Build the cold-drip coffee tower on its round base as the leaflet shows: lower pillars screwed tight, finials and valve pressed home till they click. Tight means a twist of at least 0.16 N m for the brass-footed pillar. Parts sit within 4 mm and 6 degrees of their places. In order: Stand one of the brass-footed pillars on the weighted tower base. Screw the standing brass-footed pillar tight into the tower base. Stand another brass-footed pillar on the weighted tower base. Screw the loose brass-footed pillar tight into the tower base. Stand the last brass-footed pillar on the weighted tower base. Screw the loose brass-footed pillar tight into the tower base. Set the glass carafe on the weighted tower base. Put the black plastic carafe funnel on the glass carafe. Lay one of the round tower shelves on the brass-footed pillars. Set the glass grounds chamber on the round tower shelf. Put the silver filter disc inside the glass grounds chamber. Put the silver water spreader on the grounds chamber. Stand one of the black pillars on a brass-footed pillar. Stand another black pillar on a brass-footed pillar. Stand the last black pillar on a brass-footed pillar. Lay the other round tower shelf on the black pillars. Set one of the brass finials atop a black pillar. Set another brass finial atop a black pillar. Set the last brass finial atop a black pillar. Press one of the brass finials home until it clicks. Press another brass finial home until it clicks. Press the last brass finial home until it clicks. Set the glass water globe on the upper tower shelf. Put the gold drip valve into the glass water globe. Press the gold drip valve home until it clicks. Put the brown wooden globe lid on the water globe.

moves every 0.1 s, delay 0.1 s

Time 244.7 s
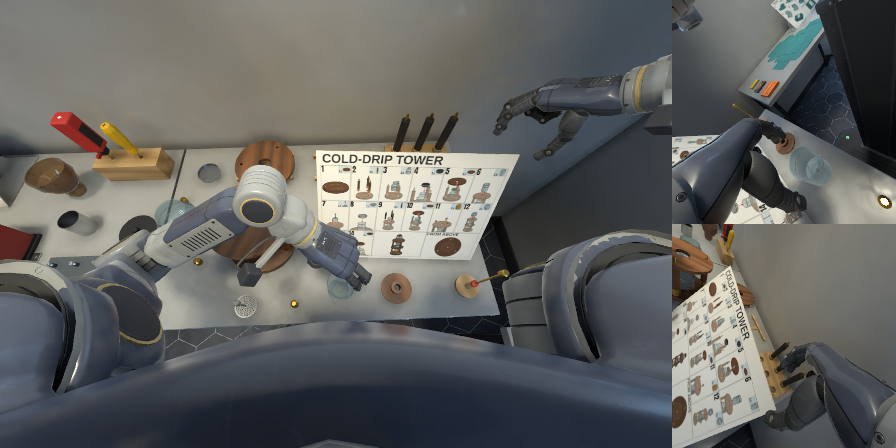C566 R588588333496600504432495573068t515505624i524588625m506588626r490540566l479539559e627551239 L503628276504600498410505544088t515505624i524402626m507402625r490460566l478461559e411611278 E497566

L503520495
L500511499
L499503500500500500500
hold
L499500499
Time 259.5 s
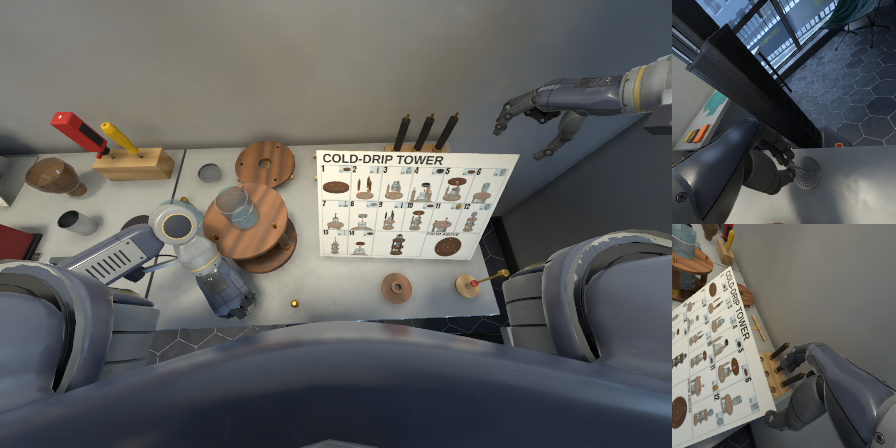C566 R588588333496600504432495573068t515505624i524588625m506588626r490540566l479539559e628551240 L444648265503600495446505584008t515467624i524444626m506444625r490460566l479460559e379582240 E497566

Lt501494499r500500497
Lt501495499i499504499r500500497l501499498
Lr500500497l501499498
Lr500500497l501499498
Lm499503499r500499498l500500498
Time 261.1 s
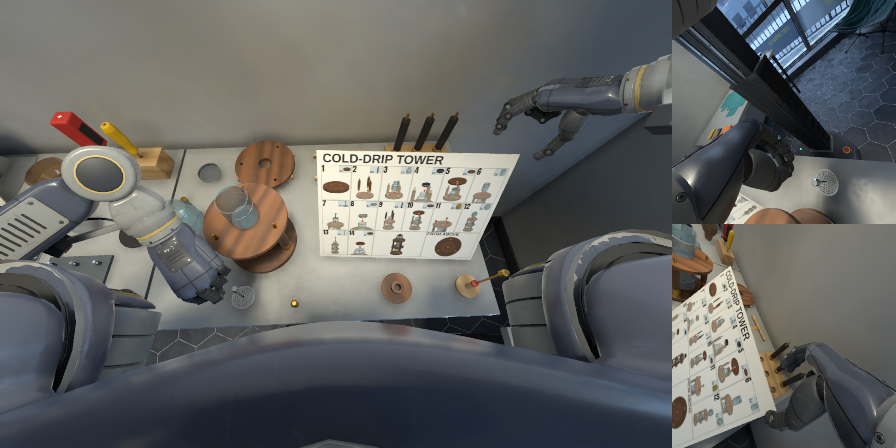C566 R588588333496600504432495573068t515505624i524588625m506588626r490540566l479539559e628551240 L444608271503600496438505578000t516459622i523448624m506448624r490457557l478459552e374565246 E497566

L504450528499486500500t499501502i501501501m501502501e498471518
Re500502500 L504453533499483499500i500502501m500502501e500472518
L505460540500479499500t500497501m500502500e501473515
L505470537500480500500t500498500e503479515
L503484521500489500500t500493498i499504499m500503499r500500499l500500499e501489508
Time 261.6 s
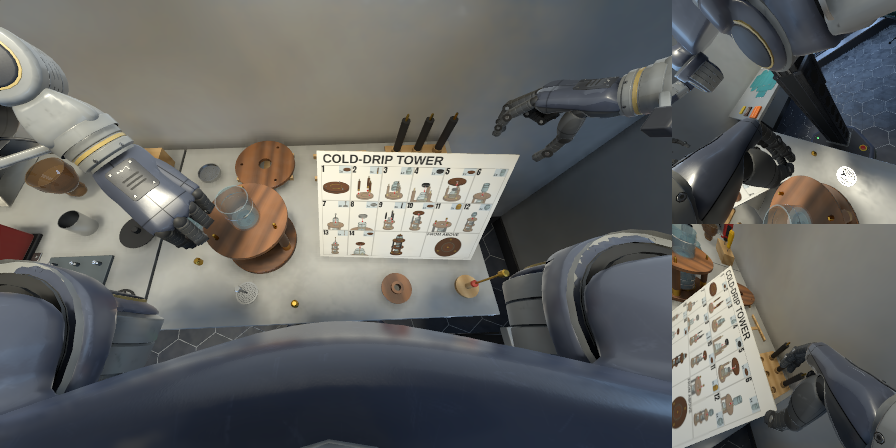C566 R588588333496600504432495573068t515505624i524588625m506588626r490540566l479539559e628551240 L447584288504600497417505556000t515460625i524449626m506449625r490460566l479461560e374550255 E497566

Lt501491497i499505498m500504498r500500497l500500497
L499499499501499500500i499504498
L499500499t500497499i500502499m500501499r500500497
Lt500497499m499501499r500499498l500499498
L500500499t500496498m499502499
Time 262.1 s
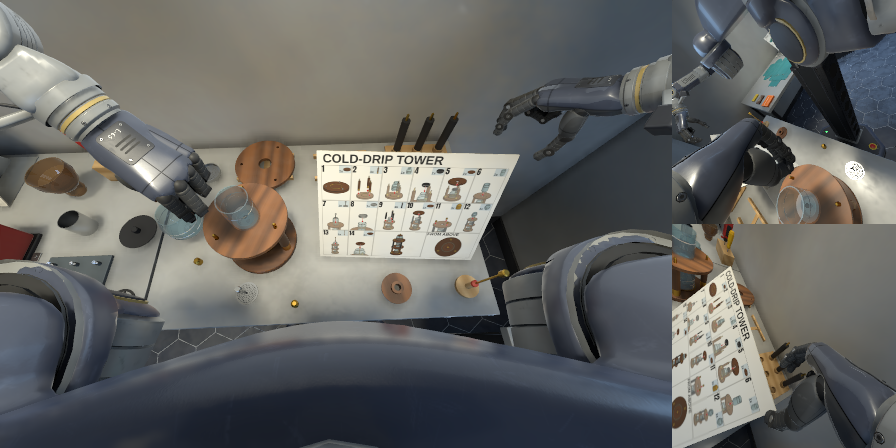C566 R588588333496600504432495573068t515505624i524588625m506588626r490540566l479539559e628551240 L447582292504600498414505551000t515459624i524450625m507450625r490460562l479461557e374549255 E497566

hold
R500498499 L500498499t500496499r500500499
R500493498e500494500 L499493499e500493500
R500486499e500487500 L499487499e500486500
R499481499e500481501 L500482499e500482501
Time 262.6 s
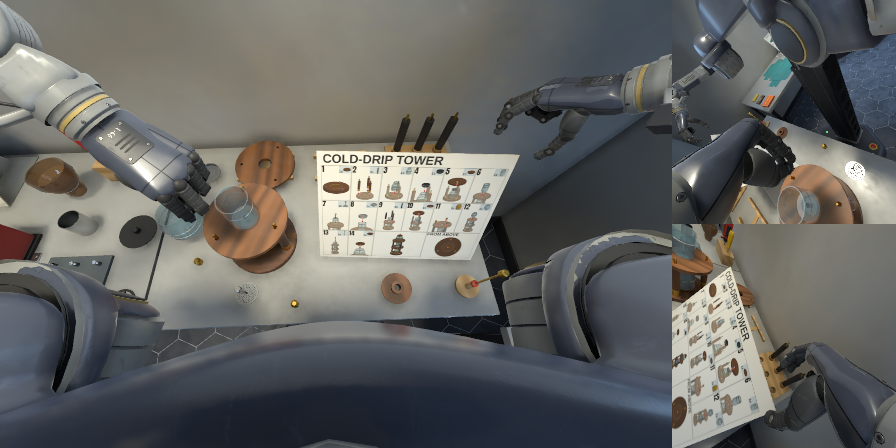C566 R588588333496600504432495573068t515505624i524588625m506588626r490540566l479539559e628551239 L447581292504600497414505551000t515459624i524450625m506450625r490459561l478460555e374549255 E497566

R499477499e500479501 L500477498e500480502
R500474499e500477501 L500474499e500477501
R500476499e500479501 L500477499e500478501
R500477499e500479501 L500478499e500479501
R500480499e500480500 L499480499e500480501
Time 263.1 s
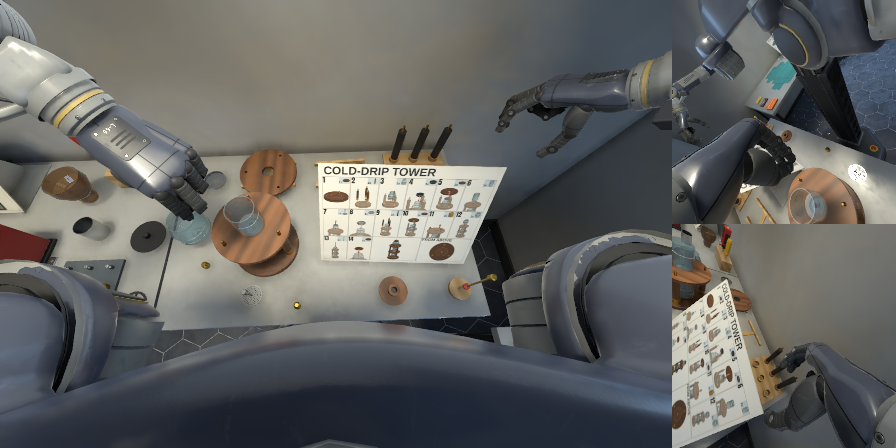C566 R588587333496600504432495573068t515505624i524588625m506588626r490540566l479539559e628550240 L447580292504600498414505551000t515458624i524450625m506450625r490459561l478460555e374547255 E497566

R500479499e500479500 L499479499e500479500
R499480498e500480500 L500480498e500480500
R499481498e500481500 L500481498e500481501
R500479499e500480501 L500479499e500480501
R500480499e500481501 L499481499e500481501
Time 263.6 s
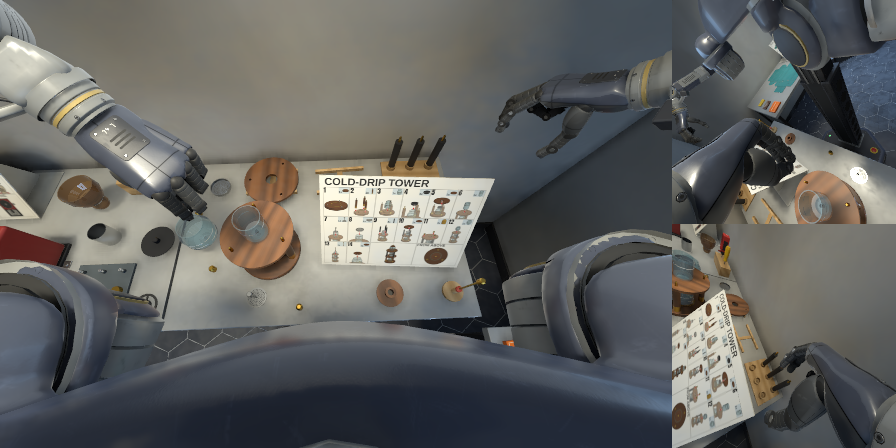C566 R588587332496600504432495573068t515505624i524588625m506588626r490540566l479539559e628550240 L447580291504600498414505551000t515458624i524450625m506450625r490459561l478460555e374547255 E497566

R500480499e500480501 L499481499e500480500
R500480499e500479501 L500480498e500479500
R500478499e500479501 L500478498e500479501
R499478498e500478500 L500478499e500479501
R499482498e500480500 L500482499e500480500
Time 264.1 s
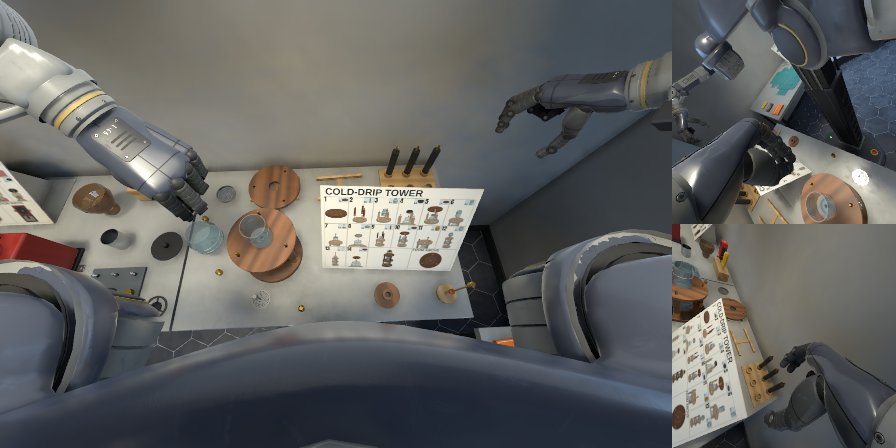C566 R588587333496600504432495573068t515505624i524588625m506588626r490540566l479539559e628551240 L447580291504600498414505551000t515458624i524450625m506450625r490459561l478460555e374549255 E497566

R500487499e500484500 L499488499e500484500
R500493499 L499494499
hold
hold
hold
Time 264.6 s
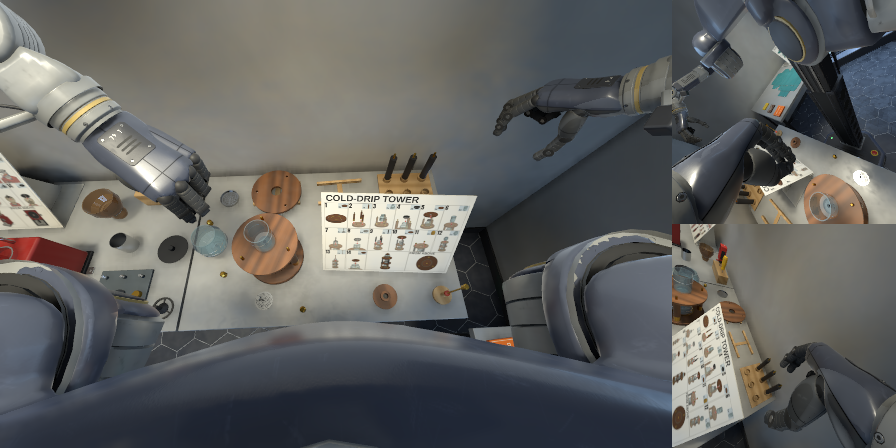C566 R588588333496600504432495573068t515505624i524588625m506588626r490540566l479539559e628552240 L447582292504600498414505551000t515458624i524450625m506450625r490459561l478460555e374549255 E497566

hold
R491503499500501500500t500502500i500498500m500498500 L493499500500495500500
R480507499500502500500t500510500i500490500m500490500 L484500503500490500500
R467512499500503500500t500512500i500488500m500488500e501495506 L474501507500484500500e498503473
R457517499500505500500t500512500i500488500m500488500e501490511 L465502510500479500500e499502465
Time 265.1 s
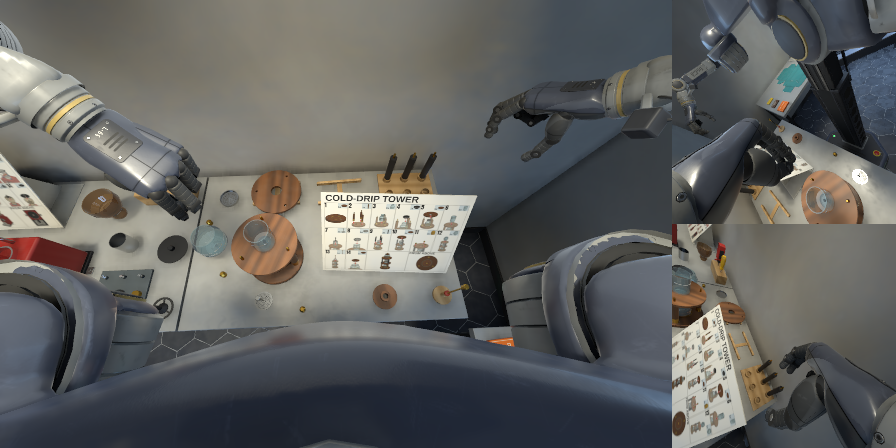C566 R580592333496600503434495575052t515513624i524580625m506580626r490540566l479539559e628551241 L441582293504600498408505538000t515458624i524450625m506450625r490459561l478460555e373550247 E497566

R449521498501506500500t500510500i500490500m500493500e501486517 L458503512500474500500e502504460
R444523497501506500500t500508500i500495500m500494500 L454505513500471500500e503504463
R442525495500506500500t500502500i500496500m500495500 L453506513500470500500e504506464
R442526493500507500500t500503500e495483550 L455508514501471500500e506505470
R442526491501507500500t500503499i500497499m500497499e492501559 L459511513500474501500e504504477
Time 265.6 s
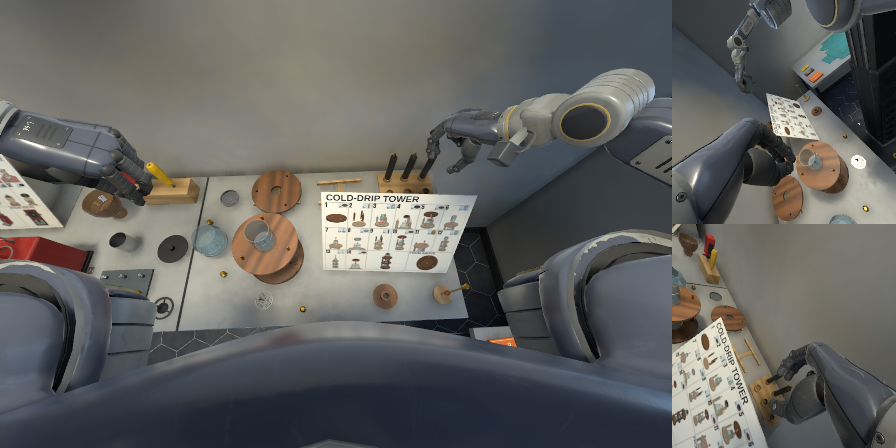C566 R551605331498600503444496583033t515522625i524570625m506570626r490540566l479539559e627541259 L417585301506600501401506486000t515458624i524450625m506450625r490459561l478460555e375553228 E497566

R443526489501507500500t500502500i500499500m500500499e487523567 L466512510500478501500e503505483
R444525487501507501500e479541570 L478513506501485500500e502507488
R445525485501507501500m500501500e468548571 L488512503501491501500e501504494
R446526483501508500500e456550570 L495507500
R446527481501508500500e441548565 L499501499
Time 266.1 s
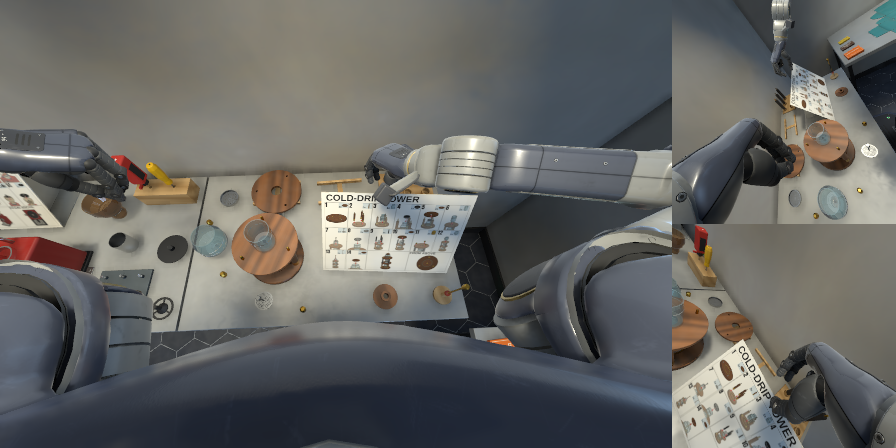C566 R520619324498600504455495589031t515524624i524569625m506570625r490540566l479539559e612561296 L405591305505600502408505461000t515458624i524450625m506450625r490459561l478460555e377555222 E497566

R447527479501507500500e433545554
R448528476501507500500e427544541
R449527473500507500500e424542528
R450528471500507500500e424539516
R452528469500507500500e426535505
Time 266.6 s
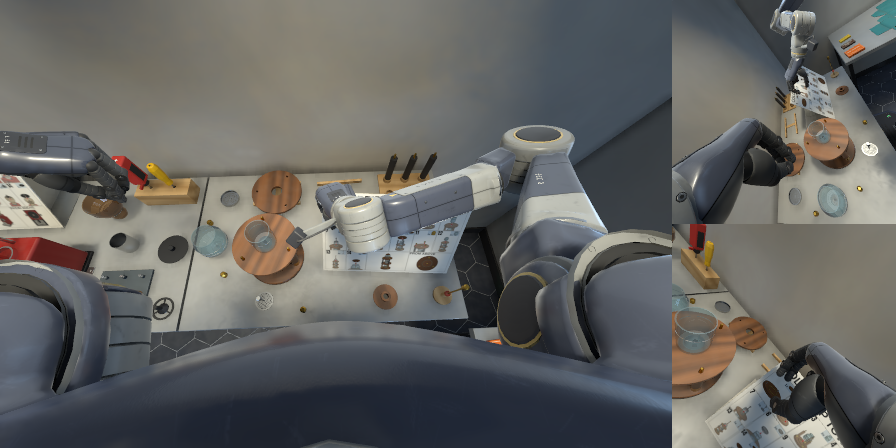C566 R492635311499600505467495594031t515524624i524569625m506570625r490540566l479539559e573585316 L405592305504600502408505461000t515458624i524450625m506450625r490459561l478460555e377555222 E497566

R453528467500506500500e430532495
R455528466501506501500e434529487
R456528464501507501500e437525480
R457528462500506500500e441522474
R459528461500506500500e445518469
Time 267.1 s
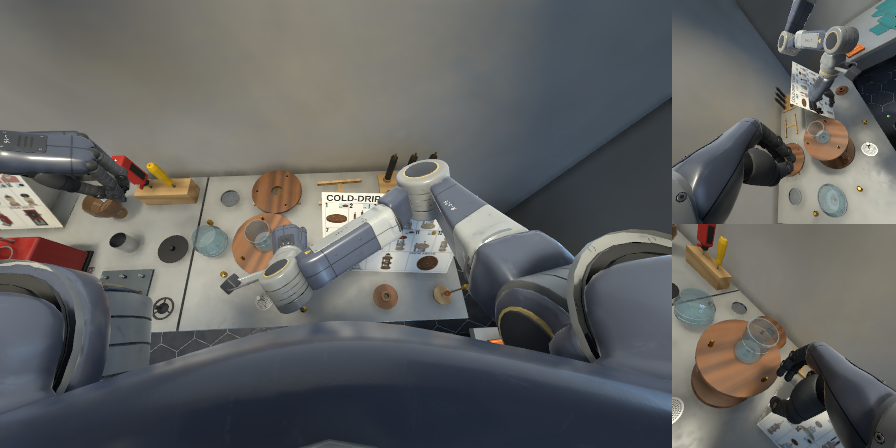C566 R469650295499600505479495598031t515524624i524569625m506570625r490540566l479539559e544598311 L406592305504600502408505461000t515458624i524450625m506450625r490459561l478460555e377555222 E497566

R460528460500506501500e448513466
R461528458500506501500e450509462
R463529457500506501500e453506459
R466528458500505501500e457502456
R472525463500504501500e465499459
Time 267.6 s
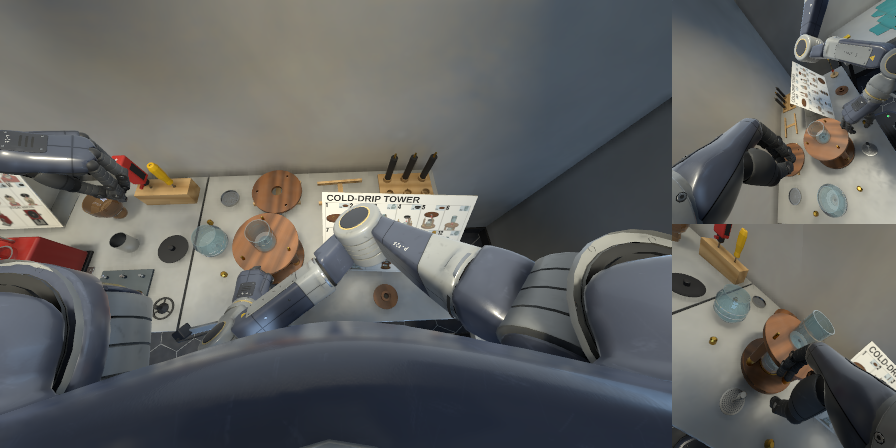C566 R447667271501600506491494599031t515524624i524569625m506570625r490540566l479539559e511605286 L406592305504600502408505461000t515458624i524450625m506450625r490459561l478460555e378555222 E497566

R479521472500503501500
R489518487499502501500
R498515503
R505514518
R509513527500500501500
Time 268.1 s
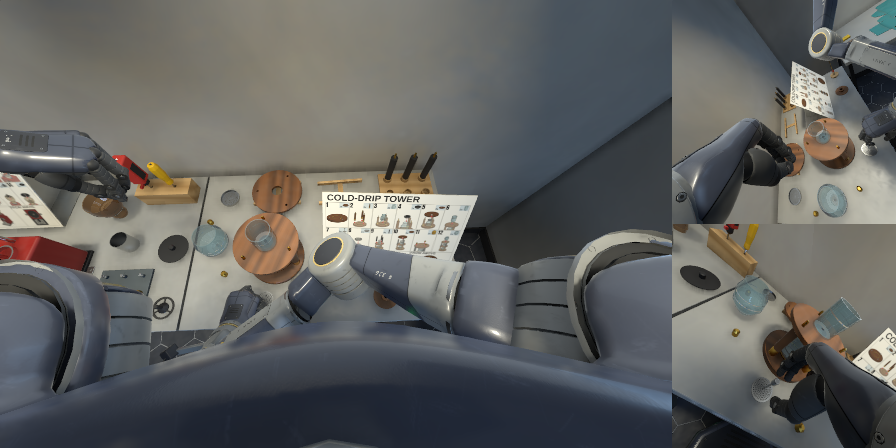C566 R441678268500600505495495600031t515524624i524569625m506570625r490540566l479539559e506606278 L406592305504600502408505461000t515458624i524450625m506450625r490459561l478460555e378555223 E497566

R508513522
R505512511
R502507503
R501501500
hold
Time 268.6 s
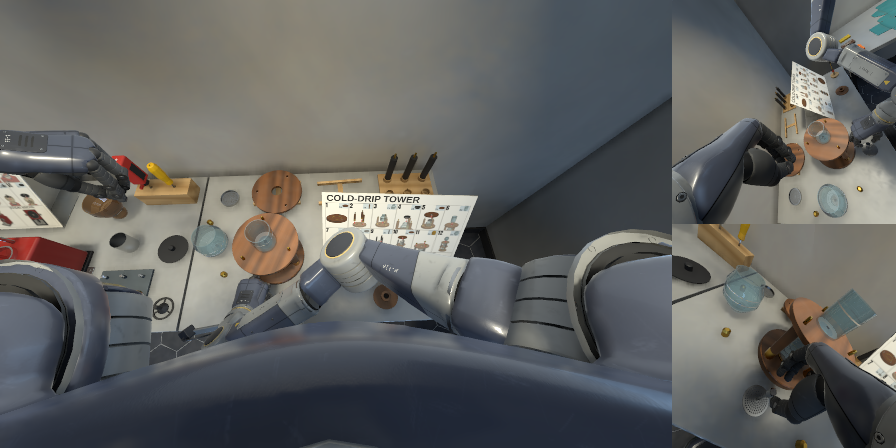C566 R443683274500600505495495600030t515524624i524569625m506569625r490540566l479539559e510608280 L406592305505600502408505461000t515458624i524450625m506450625r490459561l478460555e378555222 E497566

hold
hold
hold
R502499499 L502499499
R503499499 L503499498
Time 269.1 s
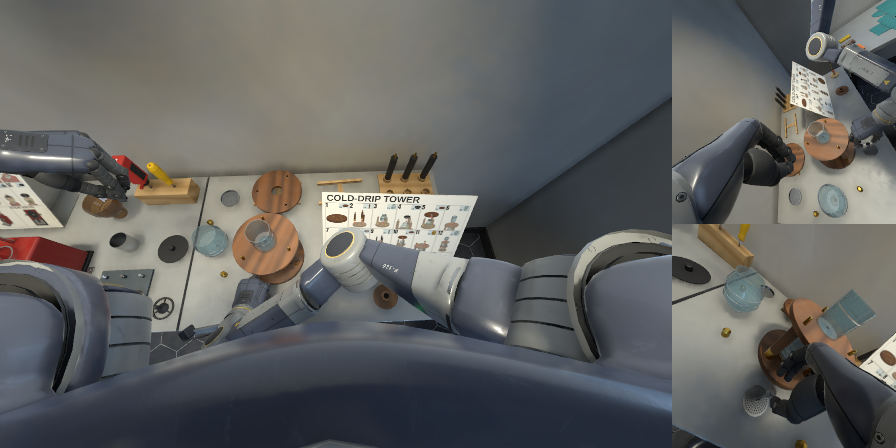C566 R443682274500600505495495600030t515524624i524569625m506569625r490540566l479539559e510608280 L406592305505600502408505461000t515458624i524450625m506450625r490459561l478460555e378555222 E497566

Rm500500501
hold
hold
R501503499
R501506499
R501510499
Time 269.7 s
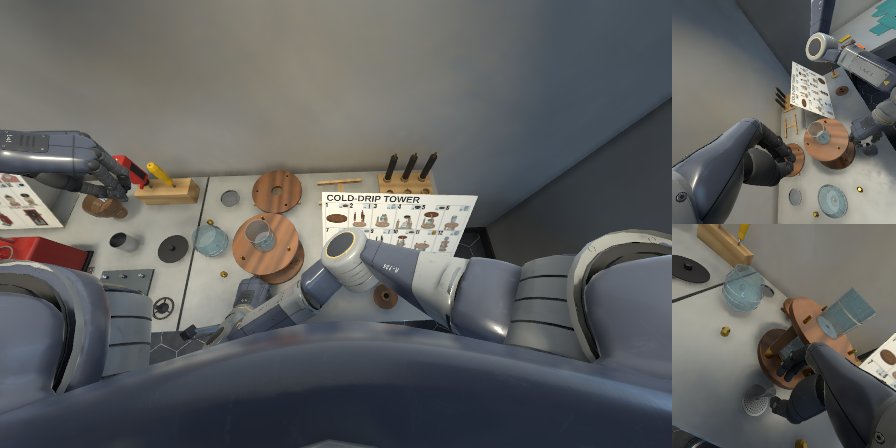C566 R444684274500600505495495600030t515524624i524569625m506569626r490540566l479539559e510608279 L406592305504600502408505461000t515458624i524450625m506450625r490459561l478460555e378555222 E497566

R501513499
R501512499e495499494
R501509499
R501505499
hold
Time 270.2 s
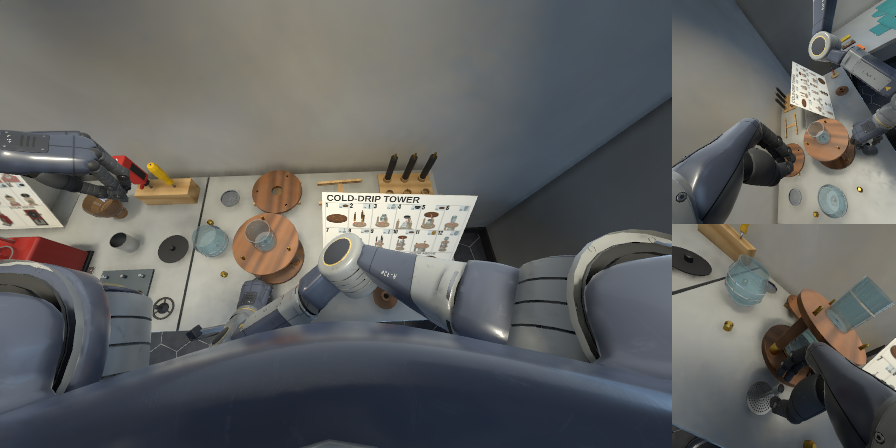C566 R444690274500600505495495600030t515524624i524569625m506569626r490540566l479539559e509609277 L406592305504600502408505461000t515458624i524450625m506450625r490459561l478460555e378555222 E497566

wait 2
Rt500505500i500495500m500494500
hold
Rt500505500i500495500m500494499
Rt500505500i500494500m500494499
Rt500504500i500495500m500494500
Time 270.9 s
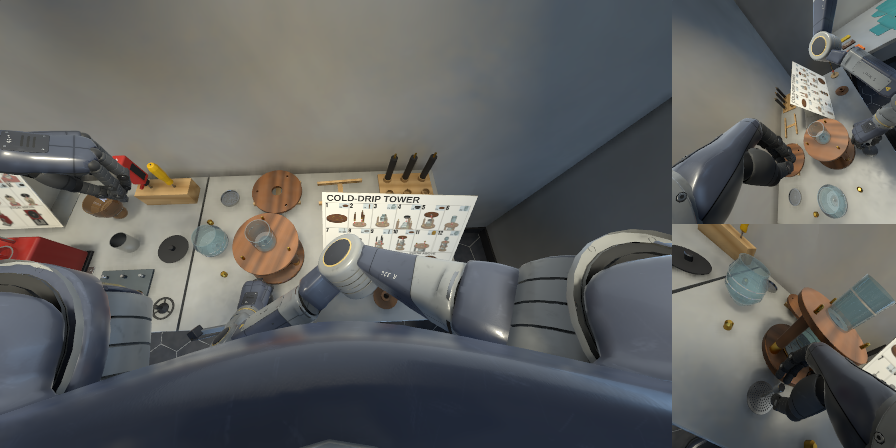C566 R444690274500600505495495600020t515529625i524564626m506563625r490540566l479539559e509609277 L406592305505600502408505461000t515458624i524450625m506450625r490459561l478460555e378555222 E497566

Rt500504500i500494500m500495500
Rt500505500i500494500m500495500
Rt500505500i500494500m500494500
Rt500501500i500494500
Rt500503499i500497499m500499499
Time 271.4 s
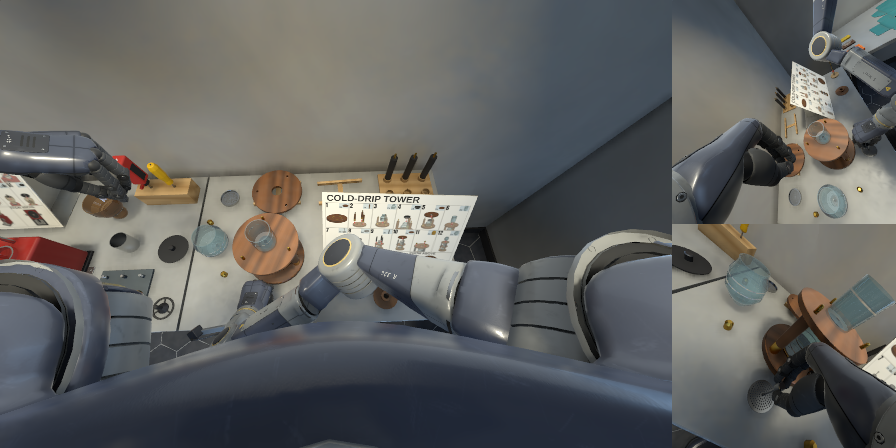C566 R444690274500600505495495600008t515534625i524557626m506556626r490540566l479539559e509609277 L406592305504600502408505461000t515458624i524450625m506450625r490459561l478460555e378555222 E497566

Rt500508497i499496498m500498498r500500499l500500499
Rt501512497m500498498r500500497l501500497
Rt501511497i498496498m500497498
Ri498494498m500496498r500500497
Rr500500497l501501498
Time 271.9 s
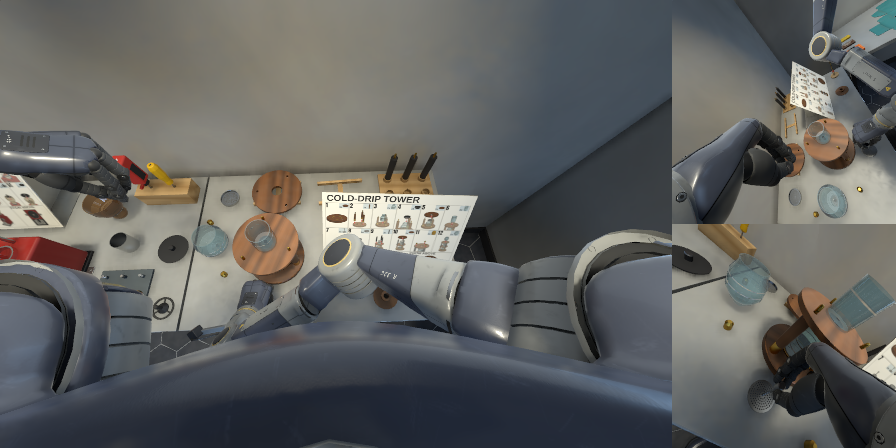C566 R444690274500600505495495600006t515535624i524557626m506556625r490540563l479539557e509609277 L406592305505600502408505461000t515458624i524450625m506450625r490459561l478460555e378555222 E497566

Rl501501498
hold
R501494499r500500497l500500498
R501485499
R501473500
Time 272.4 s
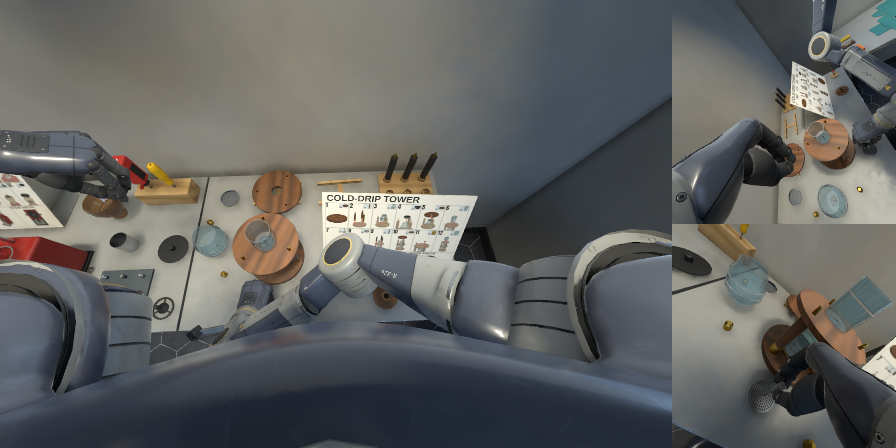C566 R444687274500600505495495600006t515535624i524556626m507556625r490540559l479540553e510608278 L406592305505600502408505461000t515458624i524450625m506450625r490459561l478460555e378555222 E497566

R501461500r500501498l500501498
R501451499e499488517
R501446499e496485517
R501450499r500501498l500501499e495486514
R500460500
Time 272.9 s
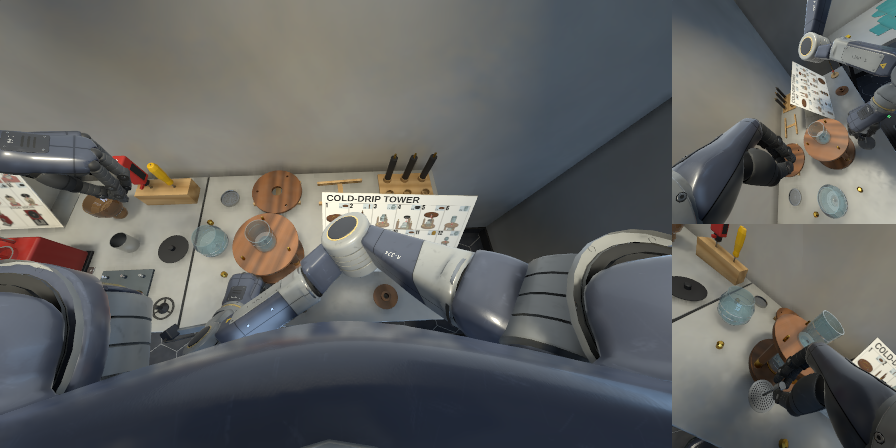C566 R444664274499600505495495600006t515535624i524556626m507556625r490541557l479541552e510604286 L406592305505600502408505461000t515458624i524450625m506450625r490459561l478460555e378555222 E497566

R494468503500499499500
R486472510500497499500r499502499
R476471517500494500500
R469467525500492500500
R469462531500490500500e490471514
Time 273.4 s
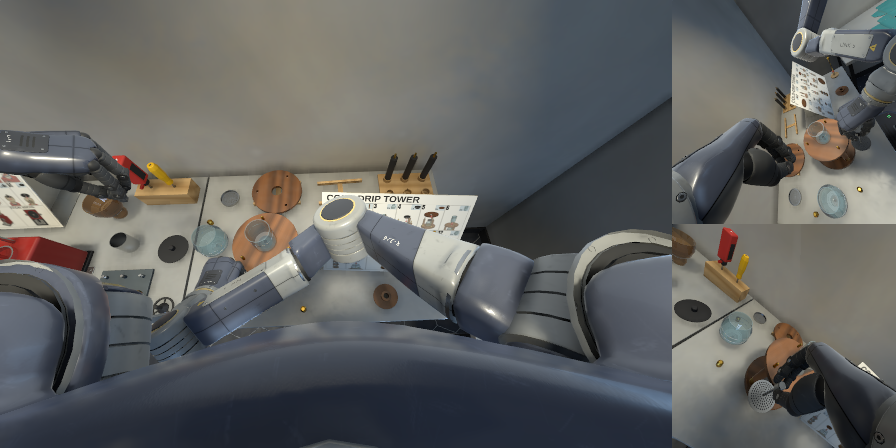C566 R434645282500600505487495599006t515535624i524556626m507556625r490543556l478542551e505594291 L406592305504600502408505461000t515458624i524450625m506450625r490459561l478460555e378555222 E497566

R473458535500488501500e496471519
R484457536500487501500e505475523
R499458534500486500500e515480527
R516459531501486501500e528486532
R532462528500486501500e541491535
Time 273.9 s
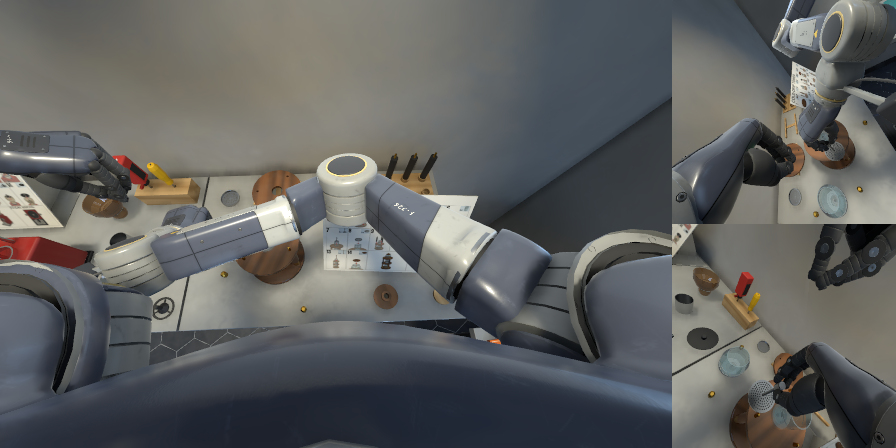C566 R427625299499600505466495594006t515535624i524556626m507556625r490543556l478542551e508583301 L407592305505600502408505461000t515458624i524450625m506450625r490459561l478460555e378555222 E497566

R542469524500487500500e546496531
R545477518500489500500e547498525
R540487511500492500500
R530497506500495499500
R519512502500497499500
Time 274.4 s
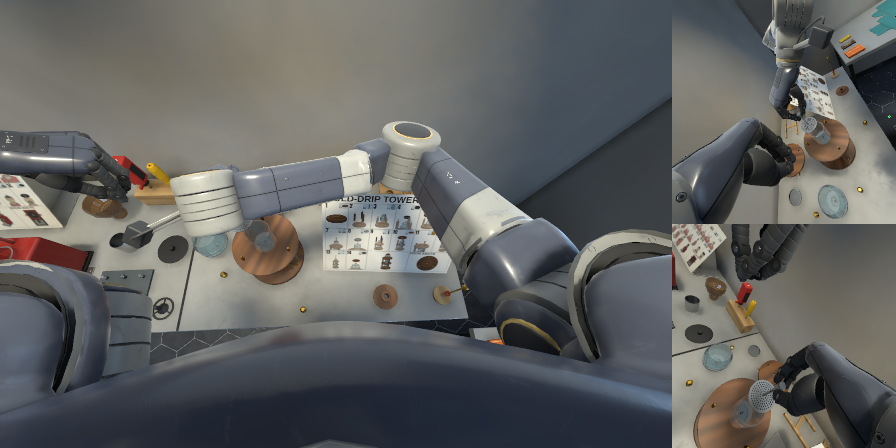C566 R448612310497600505447494585006t515535624i524556626m507556625r490543556l478542551e533582317 L406592305504600502408505461000t515458624i524450625m506450625r490459561l478460555e377555222 E497566

R508526500
R502531499e508514496
R501528499e505511496
R502519500e504508497
R502509499e501503499
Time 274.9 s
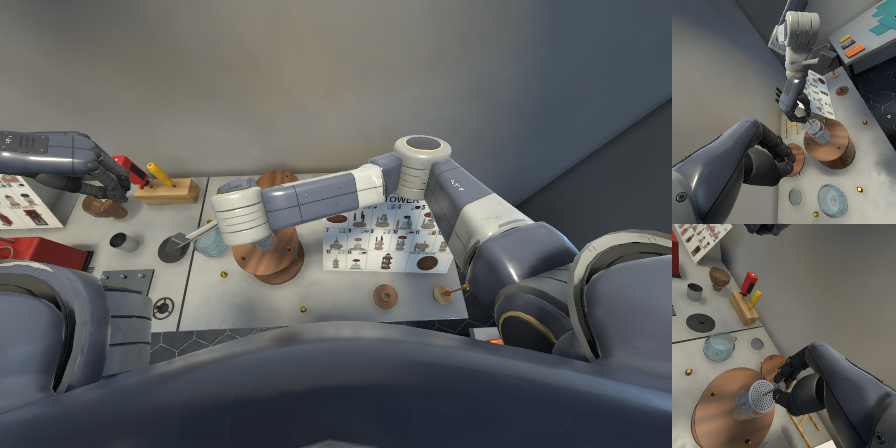C566 R451626310498600505446495584006t515535624i524556626m507556625r490543556l478542551e539588315 L406592305505600502408505461000t515458624i524450625m506450625r490459561l478460555e378555222 E497566

hold
hold
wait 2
R501500499
R501502499499500501500
R501504498
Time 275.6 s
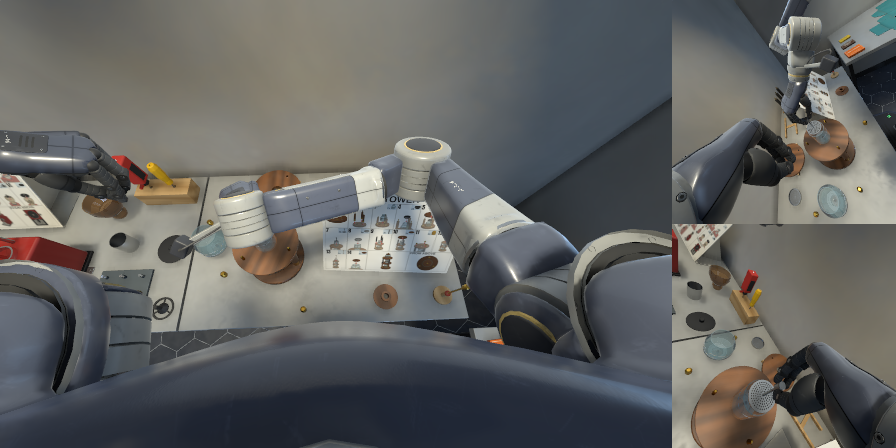C566 R450626310497600505446495584006t515535624i524556626m507556625r490543556l478542551e539588315 L406592305505600502408505461000t515458624i524450625m506450625r490459561l478460555e378555222 E497566

R501505499
R501506499
R501506498
R501508498
R501511499t502509497
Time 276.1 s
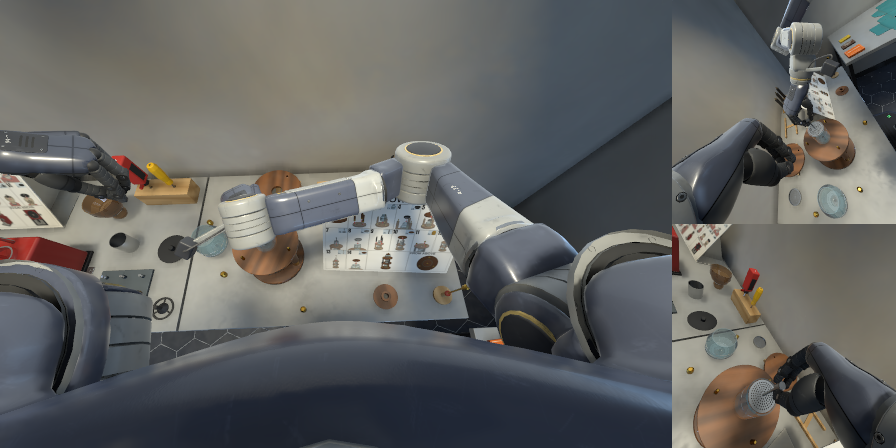C566 R450630310497600504446495584006t515535624i524556626m507556625r490543556l478542551e540591314 L406592305504600502408505461000t515458624i524450625m506450625r490459561l478460555e378555222 E497566

R502515500
R502519499
R501521499e502507496
R501522499e502506496
R502521499e502507496
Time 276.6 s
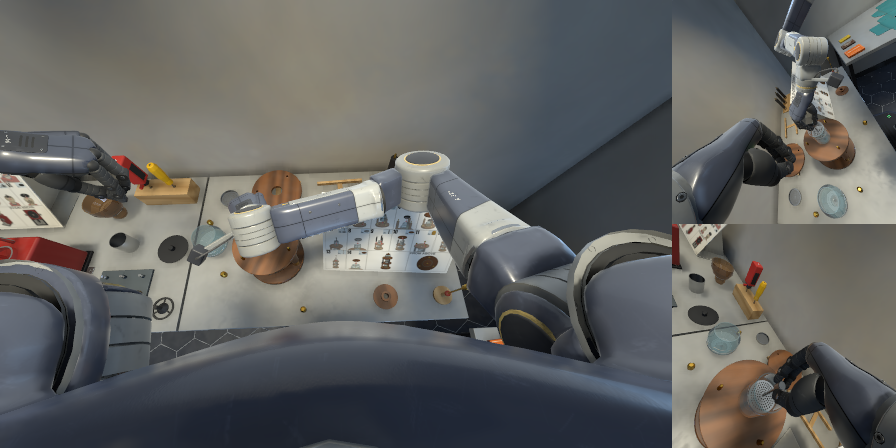C566 R450640310497600504446495584006t516535624i524556626m507555625r490543556l478542551e541595312 L406592305504600502408505461000t515458624i524450625m506450625r490459561l478460555e377555222 E497566

R502519499e502507496
R501515499
R501510499
hold
hold
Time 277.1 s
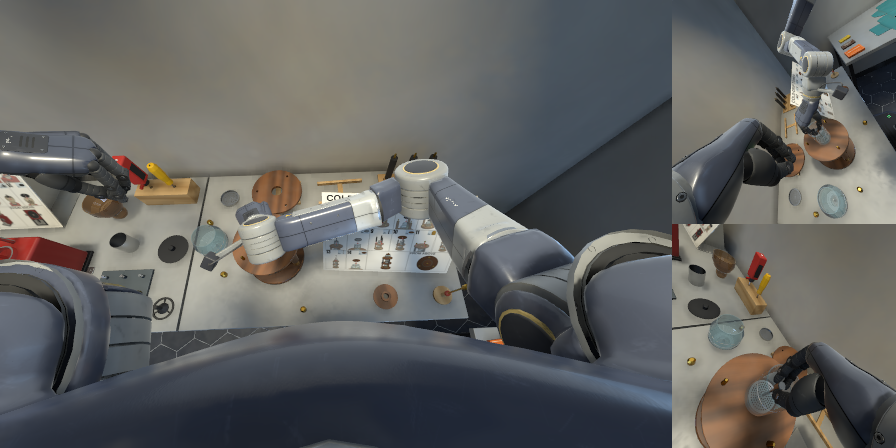C566 R450648310496600504446495584006t517535624i524556626m506554625r490543556l478542551e542597311 L406592305504600502408505461000t515458624i524450625m506450625r490459561l478460555e377555222 E497566

hold
hold
Rt500505499i500497499m500499500
Rt500501500i500500501m500501500
Rt500498500i500502500m500502500
Rt500497500i499503500m500503500
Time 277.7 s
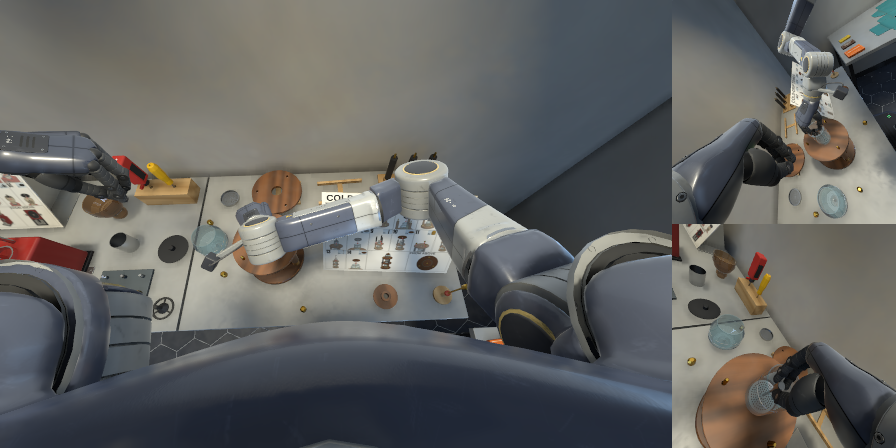C566 R450648310496600504446495584007t517534625i524558627m506554625r490543556l478542551e542597311 L406592305504600502408505461000t515458624i524450625m506450625r490459561l478460555e377555222 E497566

Rt500496500i499504499m500505500
Rt499495500i500506499m500509501r500499502l500499501
Rt498493500i500505499m500512502r501496503l501497503
Rt498492500m500514503r500499505l500499504
Rt498491501m500515504r500499503l500499503
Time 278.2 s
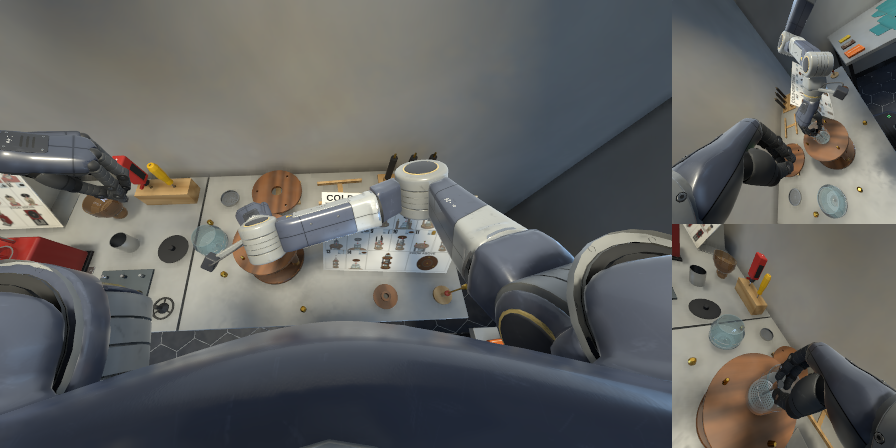C566 R450648310496600504446495584010t516535623i523562625m506556623r490540559l479540553e542597311 L406592305504600502408505461000t515458624i524450625m506450625r490459561l478460555e377555222 E497566

R501502501t498489501m500515503r500501505l500501504
Rt498488502m500516504r500499505l501499504
Rt499486502m500517504l501499504
Rt500491503i501501501m500513505r500499503
Rt501497501i501500500m500506503r500500501
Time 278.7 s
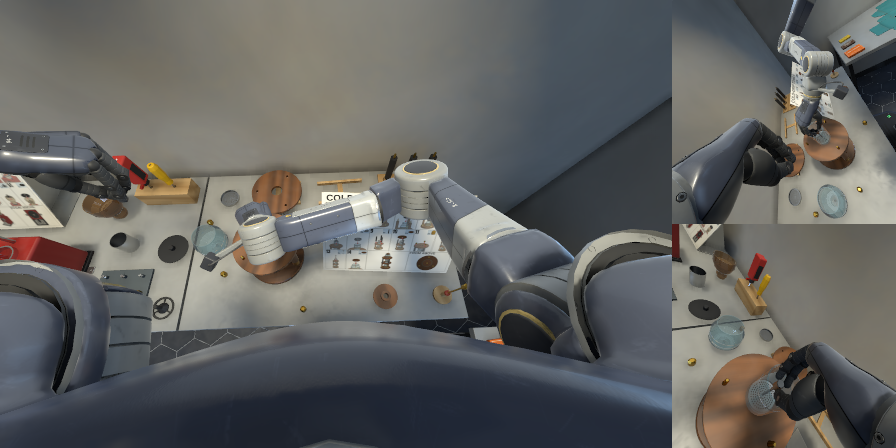C566 R450648310496600504446494584011t514535622i523563625m506557622r490540565l479539559e542597311 L406592305504600502408505461000t515458624i524450625m506450625r490459561l478460555e377555223 E497566

Rt501503500i500497499m500502502r500501498l500501498
R502499501i499496499r500500497l501500497 L501503502500498500500t500501500i500498501m500497501
R502491500t501501500i499498499m500503501r500500497 L500510507500495500500t499520503i503480504m501478504r500500502l501500501
R505483501t501499501i500499500m500502501r500500497l501500498 L500520513500491500500t500541501i501462502m501462502r500502503l501502503
R511480501t500496502i500502501m500502501 L499530519500486500500t500545499i500460500m500460500r500502504l500501504
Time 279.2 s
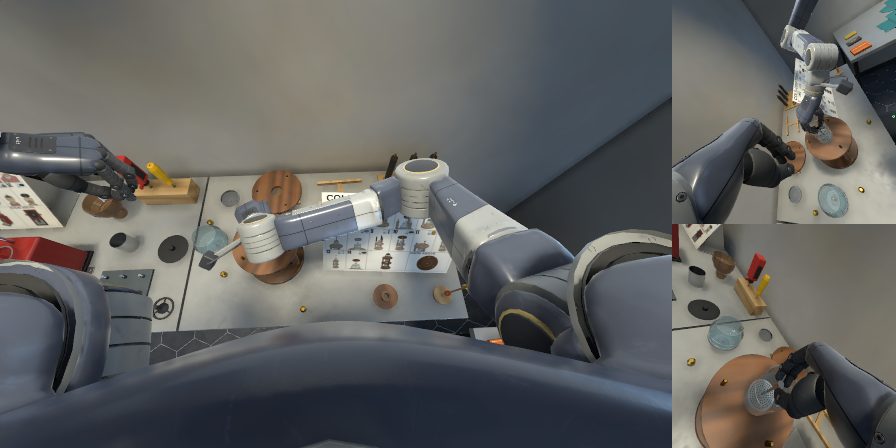C566 R450645310497600504446495584010t515536623i523562625m506559624r490540563l479539556e542597311 L406595307505600502410505457013t515467626i526439628m507439628r490459562l479460556e377556222 E497566

R522480502500499500500t500497501r500501500l500501500e519493507 L499538524500482500500i499469496m499472497r500501503l500501503e499516506
R535480504t500496501i500501501m500503501r500500502l500500502e532493508 L499544528501480500500i498481496m499483497e499516509
R546481506500498500500e544494505 L499549531501478501500r500499501e499518511
R554481507t500498500r500500502e553494501 L498550533501477501500r500499501e499519515
R557481508500498500500r500500502l500500502e559491497 L498550533501477501500i500494498e500519518
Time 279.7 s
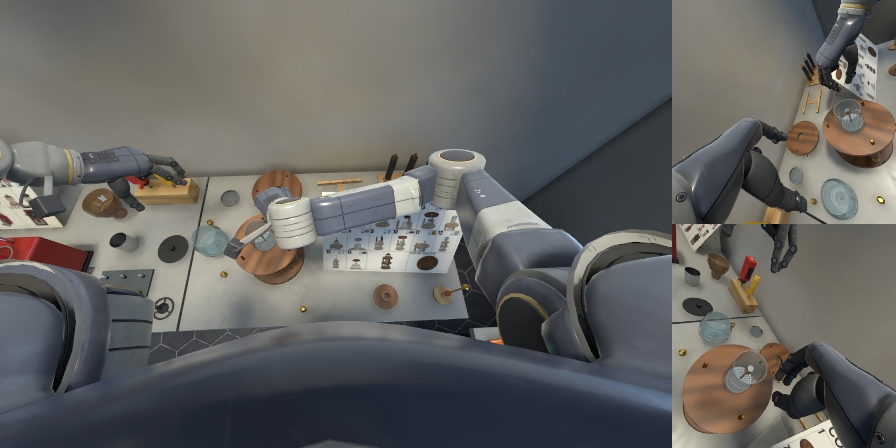C566 R470634313496600504444495583017t515531624i523563626m506563625r490540564l479539557e562593314 L404621324504600503434505425089t515506624i523405627m506400625r490460566l479461559e377567228 E497566

R557482508500498499500r500500502e561488491 L498550532501477500500e499518521
R558483507500498499500r500500502l500500502e563486484 L497551532501477500500
R558484507500498499500e565482478 L497551532501477501500
R558484508500498499500e565479470 L498551532501477501500
R558484508500498500500e564475460 L498550532501477501500e507525534
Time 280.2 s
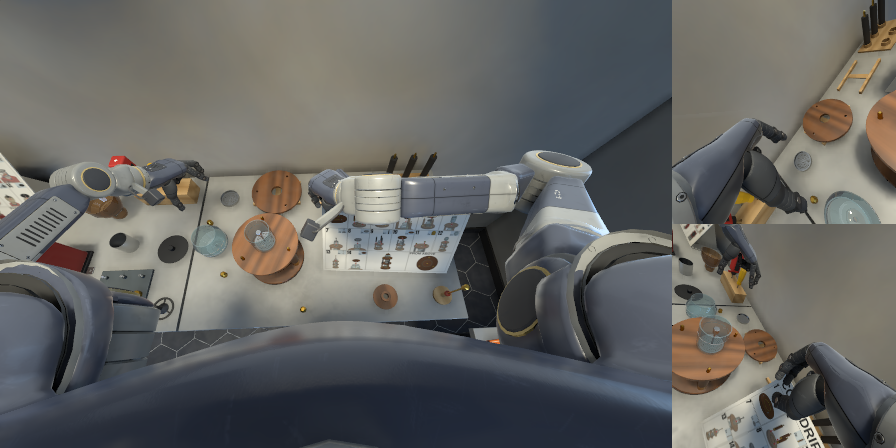C566 R501625318496600504441494581017t515531624i523563626m506563625r490541566l479539560e597585303 L402649342502600504472505404090t515507624i523404627m506400625r490460566l479461559e377576243 E497566

R558485508499497500500 L498551532501478501500
R558486508 L497551532501478501500
R558486508500498500500e546465437 L497551531501478501500
R558487508500498500500 L497552531501478501500
R559487508500498499500 L497550527501480501500
